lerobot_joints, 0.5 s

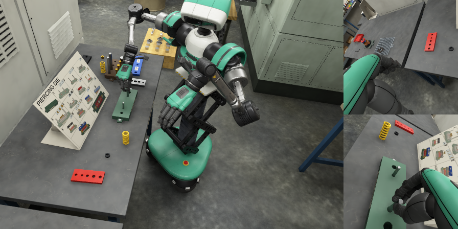R joints 92 77 -101 133 -119 40 -141, 410 -144 938, 0 16 -99, 86 51 8, 1, tips 15 38 124, 24 52 125, 5 57 125, -10 42 56, -22 42 51. L joints 70 59 -23 105 65 -104 25, 499 339 1189, 0 0 -100, -100 0 0, 96, tips 15 12 123, 21 -106 124, 4 -106 125, -13 -107 122, -28 -104 102. Torso joints 272. Base. Camera 964 806 1849, -50 -51 -70, -78 61 11
{"right_j1.pos": 91.6, "right_j2.pos": 76.8, "right_j3.pos": -100.6, "right_j4.pos": 133.4, "right_j5.pos": -118.6, "right_j6.pos": 40.5, "right_j7.pos": -141.0, "right_grip.pos": 1, "right_thumb_x.pos": 15.0, "right_thumb_y.pos": 38.3, "right_thumb_z.pos": 123.7, "right_index_x.pos": 23.6, "right_index_y.pos": 51.8, "right_index_z.pos": 124.9, "right_middle_x.pos": 5.4, "right_middle_y.pos": 57.1, "right_middle_z.pos": 125.0, "right_ring_x.pos": -10.4, "right_ring_y.pos": 42.0, "right_ring_z.pos": 56.0, "right_little_x.pos": -21.9, "right_little_y.pos": 41.8, "right_little_z.pos": 50.9, "left_j1.pos": 69.9, "left_j2.pos": 58.7, "left_j3.pos": -22.6, "left_j4.pos": 104.5, "left_j5.pos": 65.0, "left_j6.pos": -104.2, "left_j7.pos": 25.1, "left_grip.pos": 100, "left_thumb_x.pos": 15.1, "left_thumb_y.pos": 12.0, "left_thumb_z.pos": 123.1, "left_index_x.pos": 21.1, "left_index_y.pos": -105.7, "left_index_z.pos": 124.2, "left_middle_x.pos": 4.0, "left_middle_y.pos": -106.2, "left_middle_z.pos": 125.3, "left_ring_x.pos": -12.5, "left_ring_y.pos": -106.9, "left_ring_z.pos": 121.5, "left_little_x.pos": -28.1, "left_little_y.pos": -104.4, "left_little_z.pos": 102.2, "t1.pos": 272.3, "forward.pos": 0.0, "left.pos": 0.0, "turn_left.pos": 0.0}

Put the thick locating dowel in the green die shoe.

{"right_j1.pos": 92.6, "right_j2.pos": 77.3, "right_j3.pos": -99.8, "right_j4.pos": 134.2, "right_j5.pos": -116.7, "right_j6.pos": 42.2, "right_j7.pos": -141.7, "right_grip.pos": 5, "right_thumb_x.pos": 15.1, "right_thumb_y.pos": 35.4, "right_thumb_z.pos": 123.7, "right_index_x.pos": 23.9, "right_index_y.pos": 54.3, "right_index_z.pos": 124.7, "right_middle_x.pos": 5.4, "right_middle_y.pos": 59.7, "right_middle_z.pos": 124.9, "right_ring_x.pos": -10.4, "right_ring_y.pos": 41.2, "right_ring_z.pos": 56.0, "right_little_x.pos": -21.1, "right_little_y.pos": 41.0, "right_little_z.pos": 51.5, "left_j1.pos": 69.9, "left_j2.pos": 58.8, "left_j3.pos": -22.5, "left_j4.pos": 104.6, "left_j5.pos": 65.1, "left_j6.pos": -104.3, "left_j7.pos": 25.1, "left_grip.pos": 100, "left_thumb_x.pos": 15.1, "left_thumb_y.pos": 12.0, "left_thumb_z.pos": 123.1, "left_index_x.pos": 21.1, "left_index_y.pos": -105.7, "left_index_z.pos": 124.2, "left_middle_x.pos": 4.0, "left_middle_y.pos": -106.2, "left_middle_z.pos": 125.3, "left_ring_x.pos": -12.5, "left_ring_y.pos": -106.9, "left_ring_z.pos": 121.5, "left_little_x.pos": -28.1, "left_little_y.pos": -104.4, "left_little_z.pos": 102.2, "t1.pos": 272.1, "forward.pos": 0.1, "left.pos": -0.3, "turn_left.pos": 0.0}
